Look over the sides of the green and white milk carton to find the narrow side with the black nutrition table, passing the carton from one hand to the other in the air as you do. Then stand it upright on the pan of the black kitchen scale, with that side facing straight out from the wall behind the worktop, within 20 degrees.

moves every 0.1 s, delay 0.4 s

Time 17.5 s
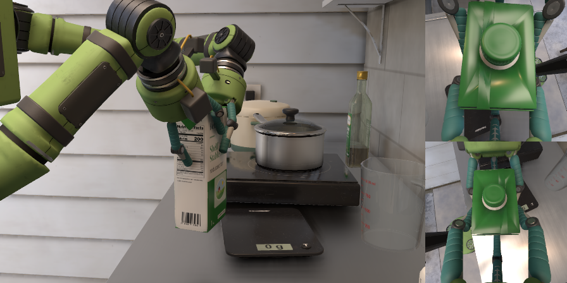C511 R492530421524572565594466503071e428532360 L496538432477577440406468494071e461497517

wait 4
L498499500500501500531
hold
hold
hold
R499494501
hold
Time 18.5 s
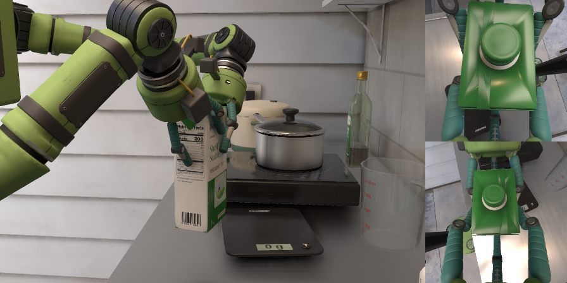C511 R492530420524572565594466503071e428532360 L496538432477577440406468494073e461497517

L500497503
R498496500501500499500 L502491508
L505483516
L508477524
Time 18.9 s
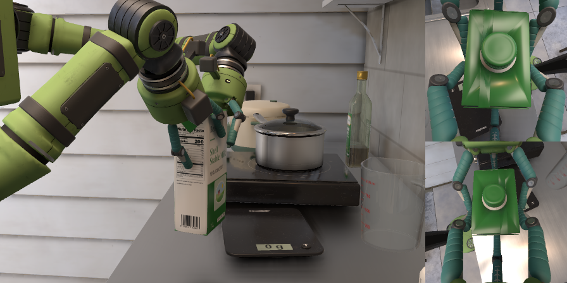C511 R492531421523573564594467503071e428532360 L496537432477577441406468495102e461497517

L511475532
L513475538
L514478540
L514483539
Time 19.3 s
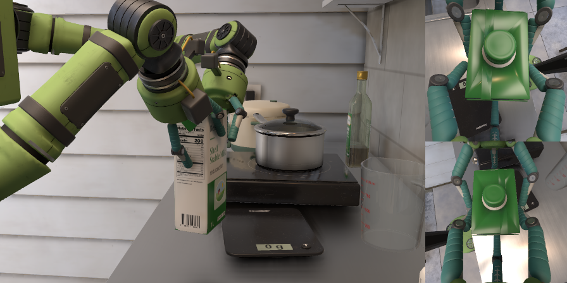C511 R492531421524573564594466503071e429532360 L497535434477577441406468495102e461496518

L512488534
L509492527
L506495519
hold
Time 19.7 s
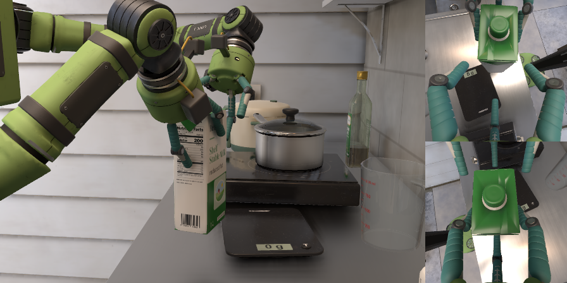C511 R492531421524573564594466503071e428532360 L501527445477577441406468495102e460492523

hold
L499499501
hold
hold
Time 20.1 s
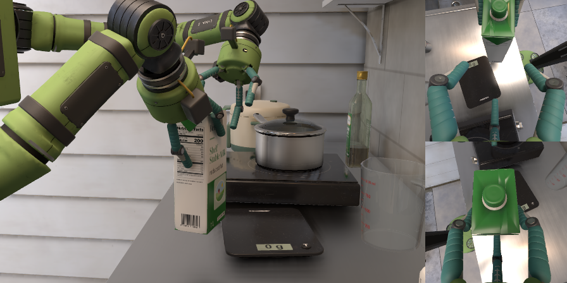C511 R492531421524573564594466503071e428532360 L505524455477577440406467495102e459490525

R503496505501504499500 L499498508500498500500
R507496511501508499500 L499495517500497500500
R512496518501513499500 L498493528499495500500
R514497522502516499500 L497491536499493500500
R516497524502519499500e505506522 L496490542499491500500
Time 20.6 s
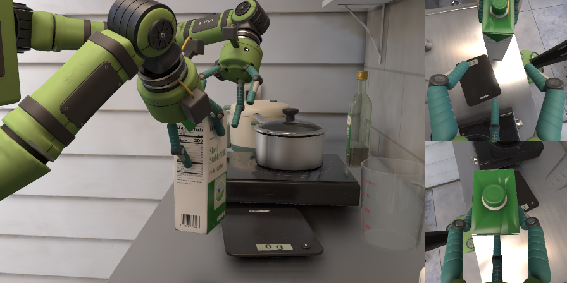C511 R492531421524573564594466503071e429532360 L506524456477577441406467495102e459490526

R516496523501521499500 L496488545499489500500
R515496522501522499500 L494488547499488500500
R515495521501523499500 L493489548499487501500
R514496520502523499500 L491489548499487501500
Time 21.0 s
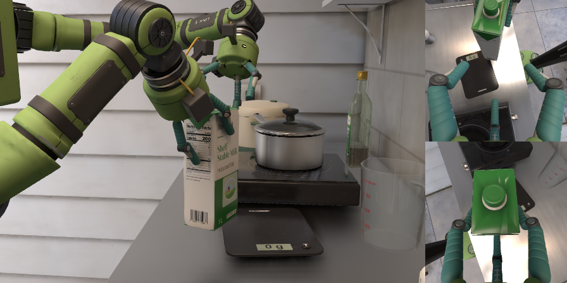C511 R496531426534573560593466489071e430533364 L505522465481577439406467489102e456490532

R514496519502523499500 L490490547499488501500
R513496519502523499500 L490491543500490500500
R513496519501523499500e510493520 L490492538500491500500
R513496519501523499500e513488516 L490493531500494500500
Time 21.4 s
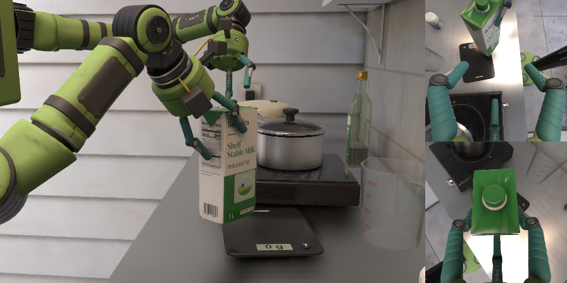C511 R502531434548573549587466465071e432534372 L504518481489576436409467476102e448489544

R513497518501523498500e515484515 L491495524500496500500
R513497518501522498500e515483517 L494497514500498500500
R513498519501522498500e517479518
R513499520501522499500e520472517 L498499502
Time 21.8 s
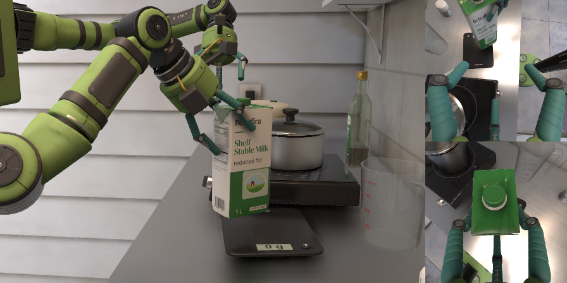C511 R507531441559573535575467443071e435533380 L501515495497576435412467465102e439488553

R513502520500523499500e521466518
R513508518500523498500e519466519
R511514516500522498500e515470521
R507518510500518498500e509479516
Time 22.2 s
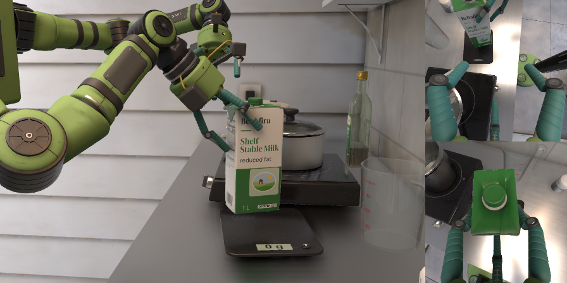C511 R512531447566573518557466425071e440527386 L500514500499575434413467463102e435487557

R503519505500513499500e505487510
R500516500e503493503
R499512499e502496498
R498507499500501498500e502496496
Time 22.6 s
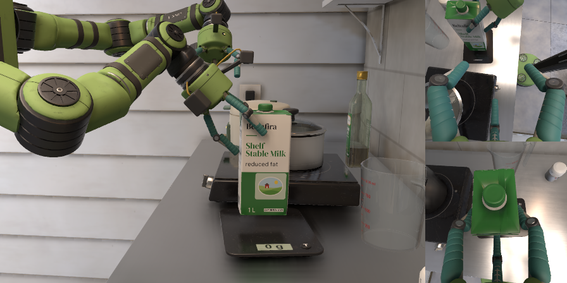C511 R517536453569572500536466413071e446517393 L500515500499576434413467463102e434487557

R498504499e502496495
Re502497497
R499503499
hold
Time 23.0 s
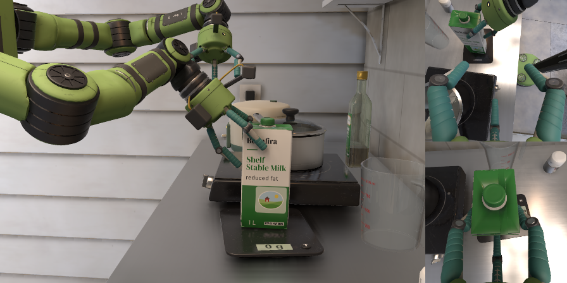C511 R518542454569572494528466410071e448513396 L500515500499576434413466463102e434487557

hold
hold
hold
hold
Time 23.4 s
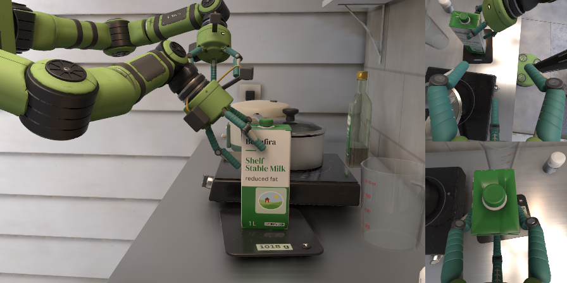C511 R518542454570571494527466410071e449512395 L499514500499575434413467463102e434487557

L502500499
hold
hold
hold
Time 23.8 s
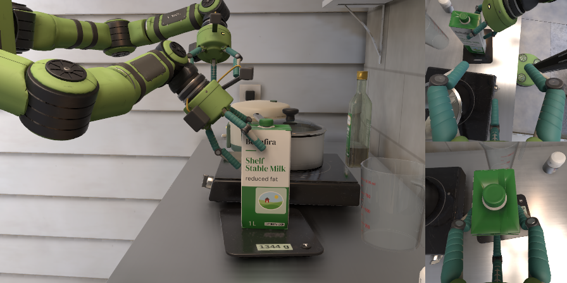C511 R518542454570571494527466410071e449512395 L499514500499576434413467463102e435487557

hold
R500503499500500500531
hold
hold
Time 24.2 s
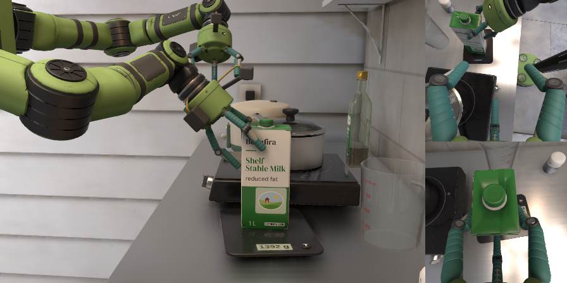C511 R518542454570571494527466410071e449512395 L500514500499576434413467463102e435487556

L500500500
R499500500
hold
R495495500
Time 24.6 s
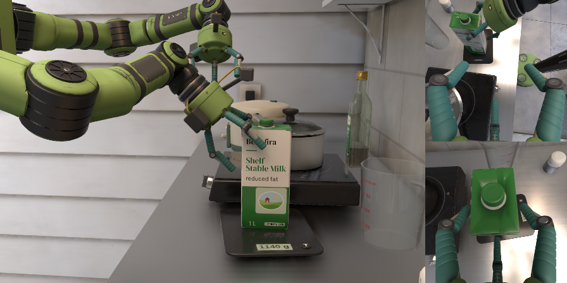C511 R518542454570571494527466410100e449512395 L500514500499576434413467463102e435487556

R489488501e505489497
R481475502e509477492
R473464503e513462490
R470456503e513454490
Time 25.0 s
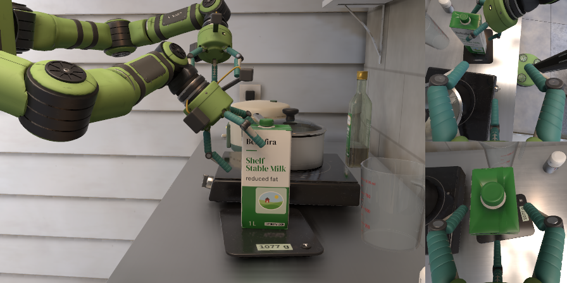C511 R517542454570571494527466410102e448512395 L500514500499576434413467463102e435487556

R472453502e511451492
R477456502e509451497
R483463501e506456498 Le498498501
R489474500e503468498
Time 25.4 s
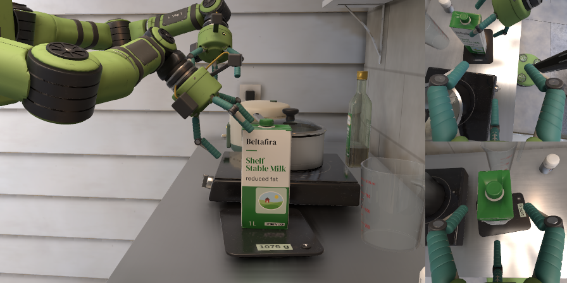C511 R511534455570571494527466410102e451506392 L500514500499575434413467463102e435487556

R494485500e501481499
hold
hold
hold
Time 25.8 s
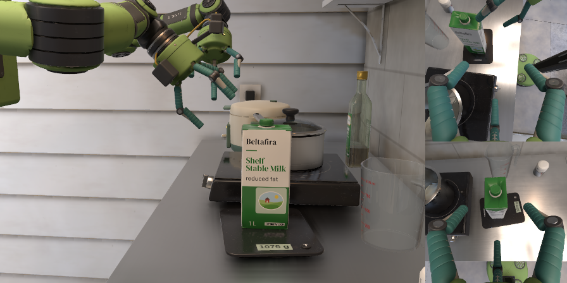C511 R504520455570571494527466410102e454491390 L500514500499575434413467463102e435487556

hold
hold
hold
R501500500
R502500500
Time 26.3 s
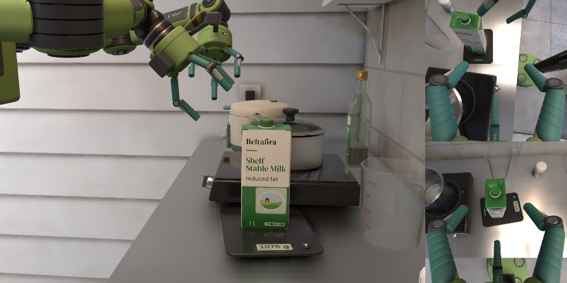C511 R502518455570571494527466410102e454486390 L500514500499575434413467463102e435486557

hold
hold
hold
hold
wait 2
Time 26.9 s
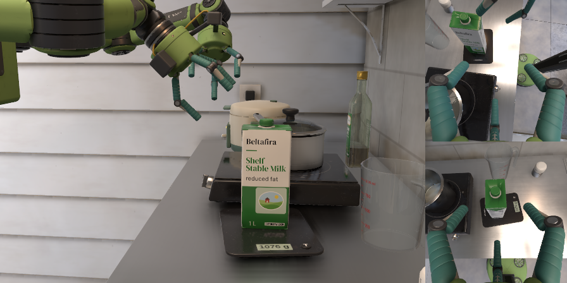C511 R503518455570571494527466410102e454486390 L500514500499576434413467463102e435486557

hold
hold
hold
hold
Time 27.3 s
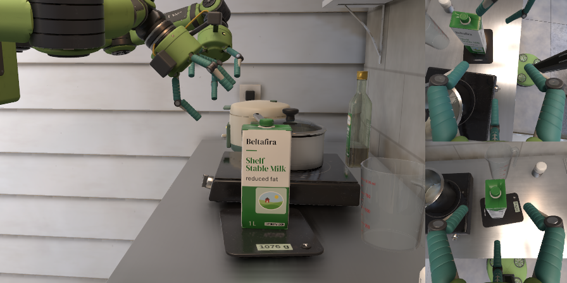C511 R503518455570571494527466410102e454486390 L500514500499576434413467463102e435486557

hold
hold
hold
hold
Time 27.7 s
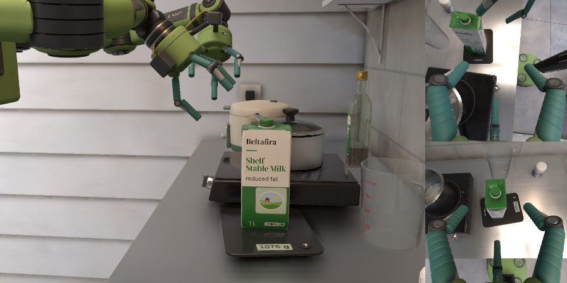C511 R503518455570571494527466410102e454486390 L500514500499576434413467463102e435486557

done
